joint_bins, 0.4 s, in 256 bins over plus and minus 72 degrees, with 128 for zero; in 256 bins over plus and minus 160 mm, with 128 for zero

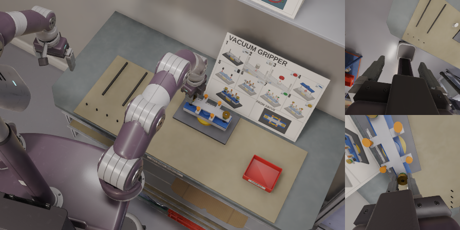R joints 14 62 13 69 0 36 102, 534 -308 117, -1 0 -100, -90 44 1, 27. L joints -8 4 21 106 0 48 7, 395 142 370, 1 0 -100, 0 -100 0, 94. Torso joints 918. Base. Camera -349 -407 1627, 46 9 -88, 25 -97 3

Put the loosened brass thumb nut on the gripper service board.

128 128 128 128 129 129 84 57 128 128 128 128 128 128 128 255 128 128 128 128
